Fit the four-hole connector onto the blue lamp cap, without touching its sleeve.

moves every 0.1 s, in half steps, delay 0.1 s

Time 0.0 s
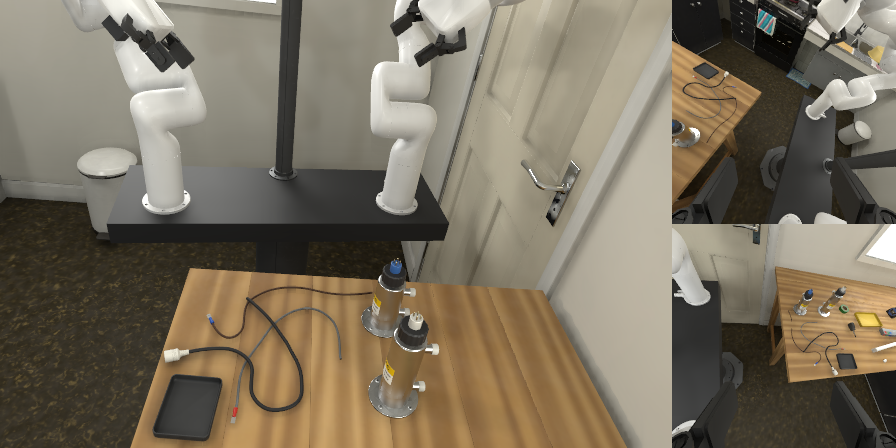C536 R436570465569569476491475404089e368574573 L538555485424563484457471586089e563557589

hold
R501506491502506499500
R501516478501518497500
R504532463505532496500
R506544447507546496500
R507556432509556495500
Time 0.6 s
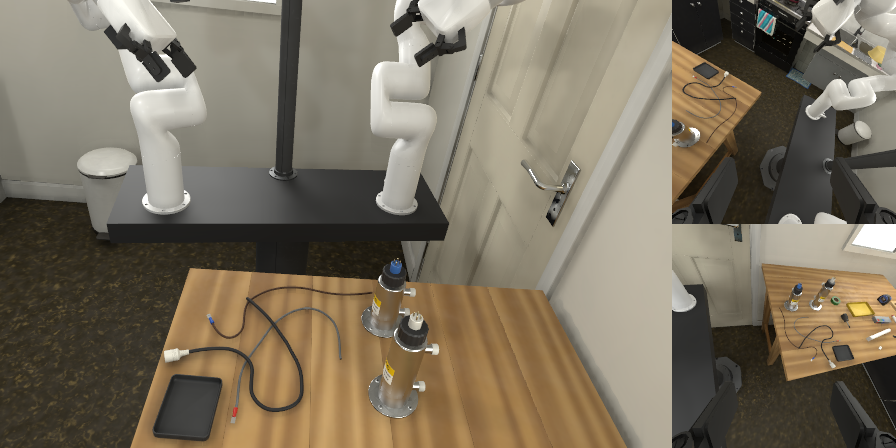C536 R437575459564568465472479406089e373573576 L538555485424563484457471586089e563557589

R506564424508564493500
R504568418508570491500
R504570418508572493500
R504568418508570493500
R505568420508570493500
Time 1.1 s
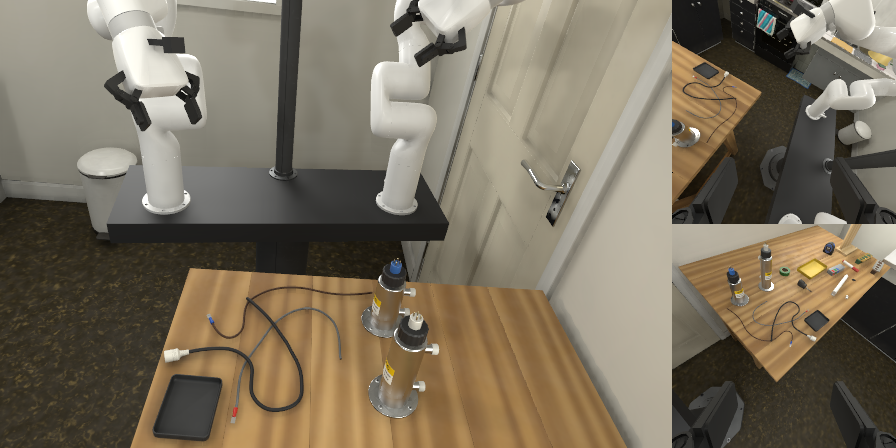C536 R438591439541570441425489435089e391567577 L538555485424563484457471586089e563557589

R505568420508570491500
R505570420508570491500
R505568420508570493500
R505568420508570493500
R507568422508570493500
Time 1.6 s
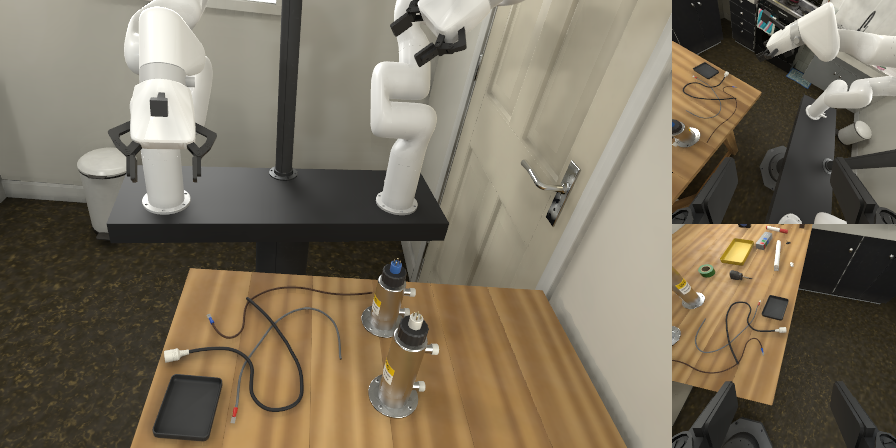C536 R439607420507573432401498488089e417557562 L538555485424563484457471586089e563557589

R506570422508570493500e620496405
R508568423508570493500e614508399
R508568423510570492500e605520393
R506568422510570492500e596530385
R506568424508568493500e590546383
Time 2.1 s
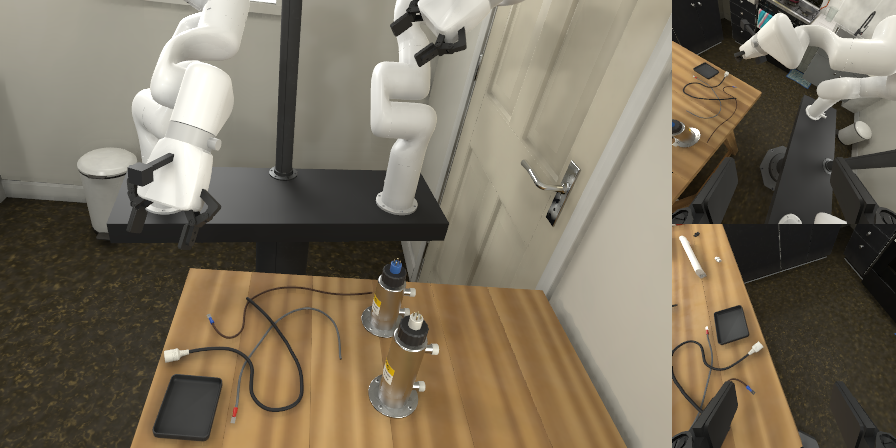C536 R440624401474580445411503546089e443559536 L538555485424563484457471586089e563557589

R506568424508568493500
R507568426510568492500
R507566428510566492500
R506562437508558493500
R506548449506546494500
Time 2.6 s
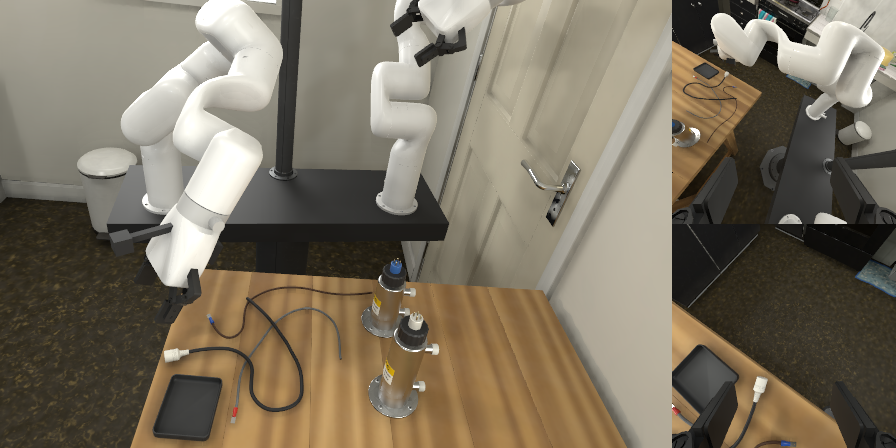C536 R441640383455585473450501587089e458576505 L538555485424563484457471586089e563557589

R504534463504534494500
R502522476503522497500
hold
R501500497
hold
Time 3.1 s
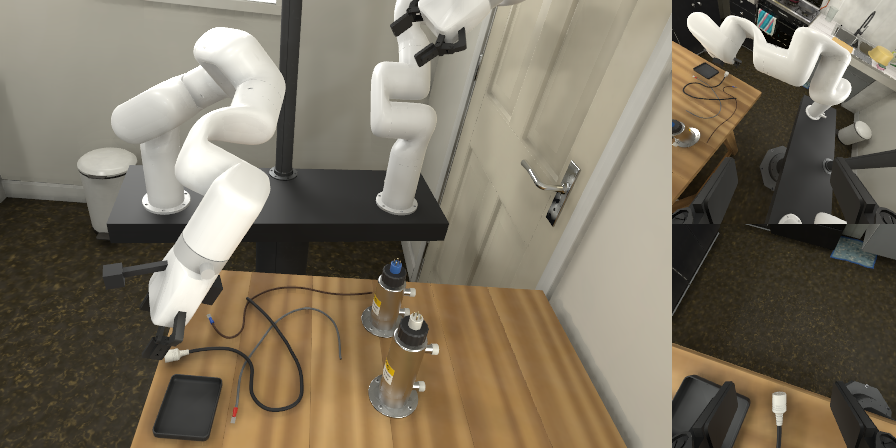C536 R442645378453586483466500594089e458583494 L538555485424563484457471586089e563557589

hold
R509508501500500500460
R518516502500500500460
R531530504500500500460
R535536505500500500460
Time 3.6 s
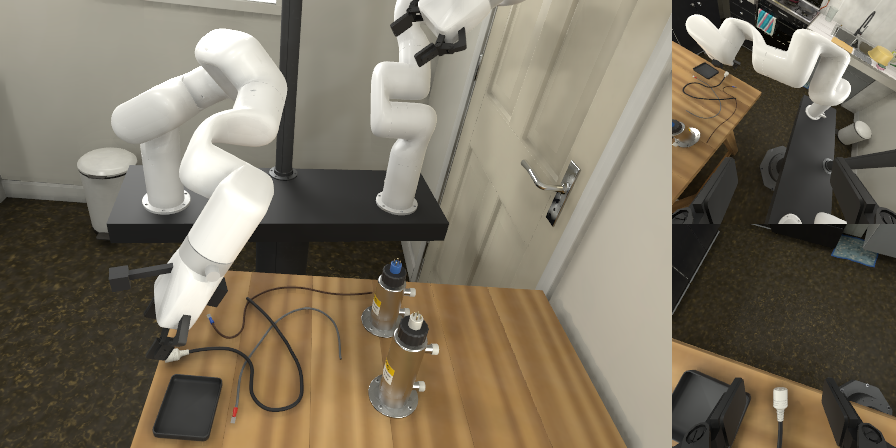C536 R445648378453587483466500594057e459585494 L538555485424563484457471586089e563557589

R533540504
R520538504
R506530500
R503524501
R501514502
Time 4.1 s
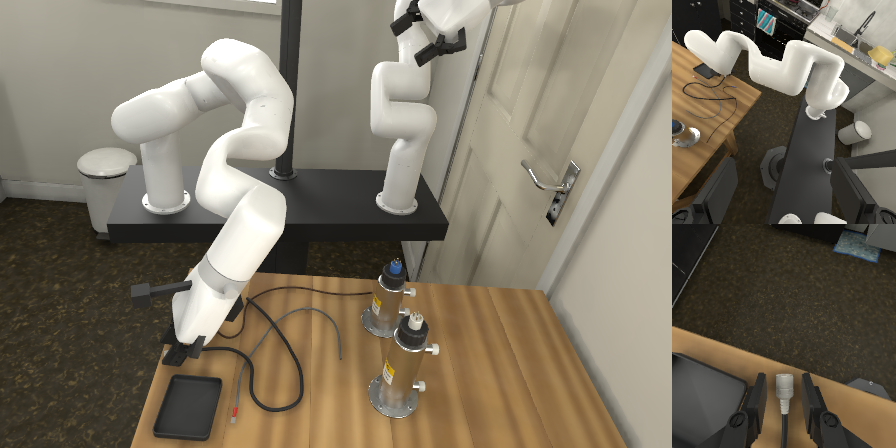C536 R450657379453587483466500594036e461589494 L538555485424563484457471586089e563557589

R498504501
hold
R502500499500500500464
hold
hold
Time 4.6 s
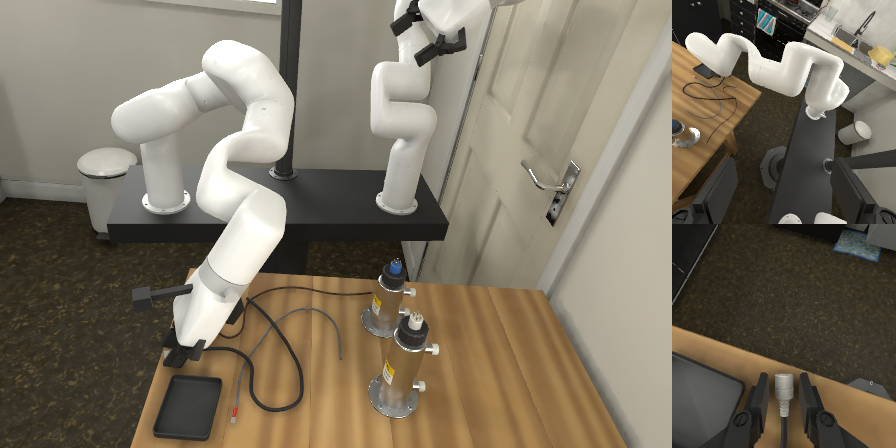C536 R450657379453587483466500594018e461589494 L538555485424563484457471586089e563557589

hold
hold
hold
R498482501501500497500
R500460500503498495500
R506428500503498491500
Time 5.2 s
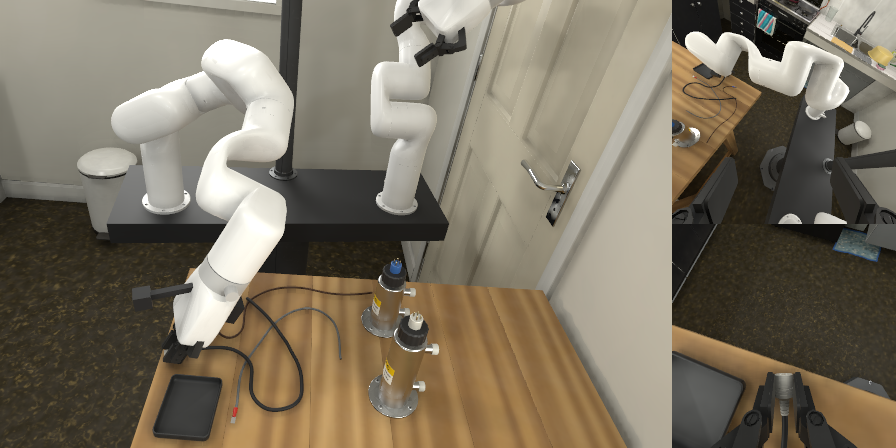C536 R449654379454587483466500594018e461587494 L538555485424563484457471586089e563557589

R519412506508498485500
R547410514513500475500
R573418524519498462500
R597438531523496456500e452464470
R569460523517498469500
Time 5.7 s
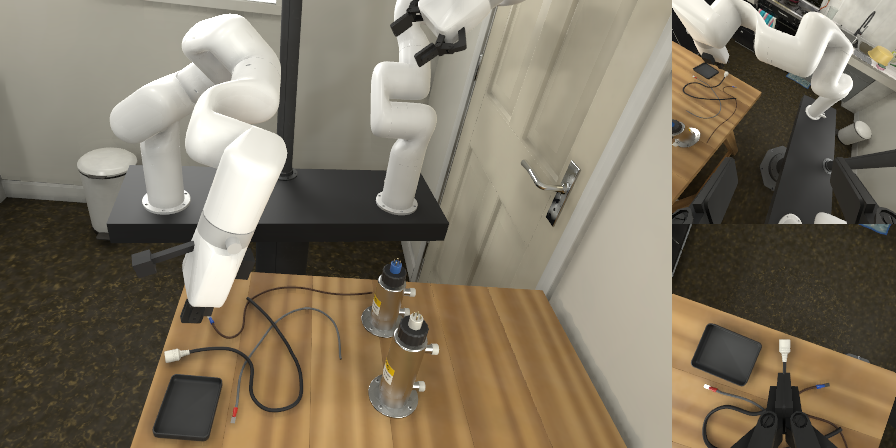C536 R463634383477597493463498593000e452577491 L538555485424563484457471586089e563557589

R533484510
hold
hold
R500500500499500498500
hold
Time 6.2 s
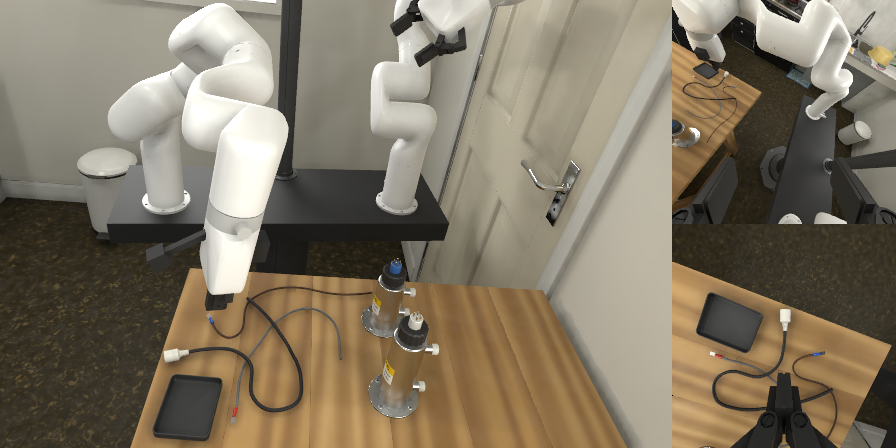C536 R467632384483598496463497593000e450577489 L538555485424563484457471586089e563557589

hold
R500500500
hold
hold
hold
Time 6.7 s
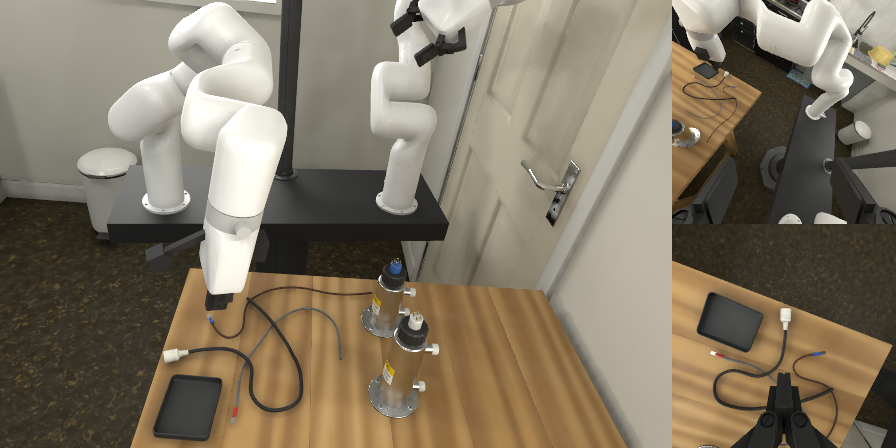C536 R467632384483598496463498593000e450576489 L538555485424563484457471586089e563557589

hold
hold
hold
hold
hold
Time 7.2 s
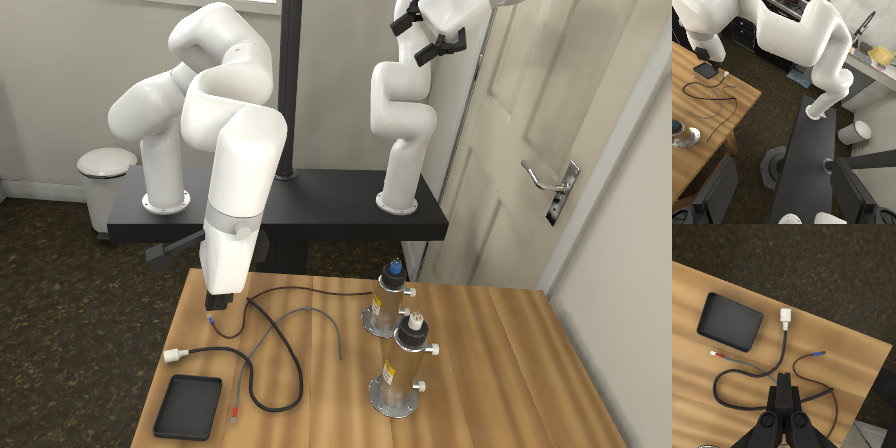C536 R467632384483598496463498593000e450576489 L538555485424563484457471586089e563557589

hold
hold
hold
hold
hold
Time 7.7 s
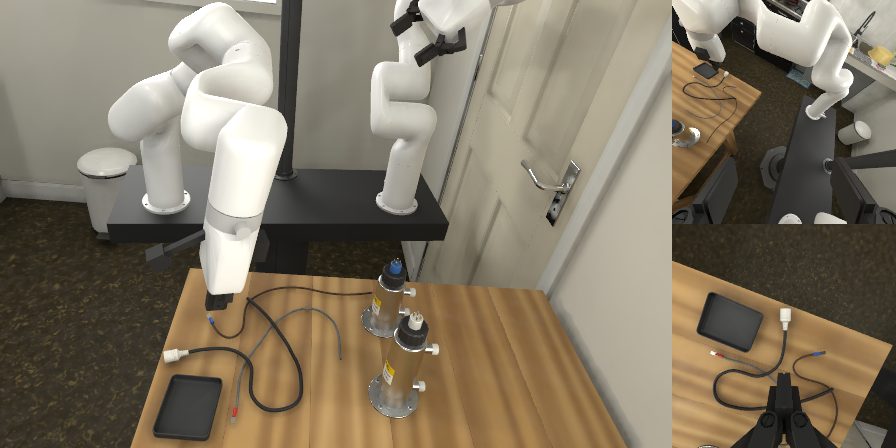C536 R467632384483598496463498593000e450576489 L538555485424563484457471586089e563557589

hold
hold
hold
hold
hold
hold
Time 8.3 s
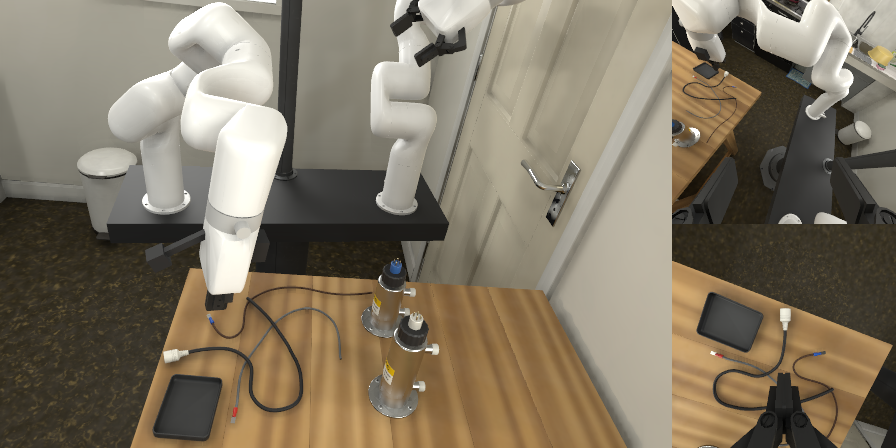C536 R467632384483598496463498593000e450576489 L538555485424563484457471586089e563557589

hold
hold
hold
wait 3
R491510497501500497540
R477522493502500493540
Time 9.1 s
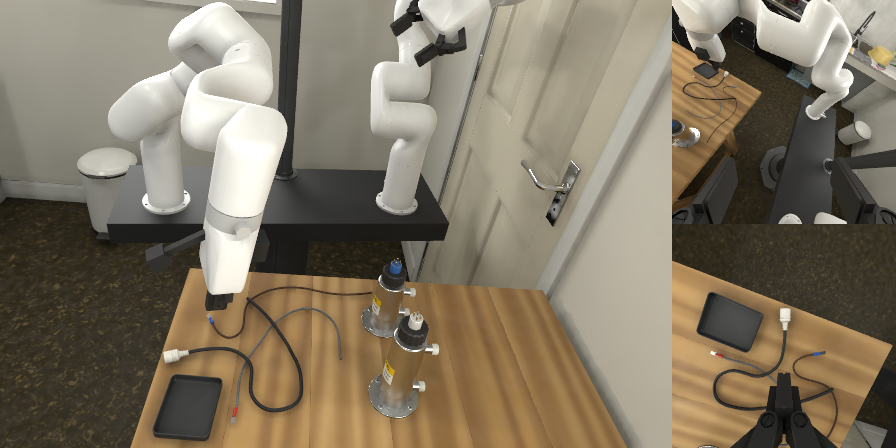C536 R467632384483598496463498593000e450576489 L538555485424563484457471586089e563557589

R456542487503502489540
R446552482503502484540
R440558480504502482525
R440554480504502482500
R455540486501502485500
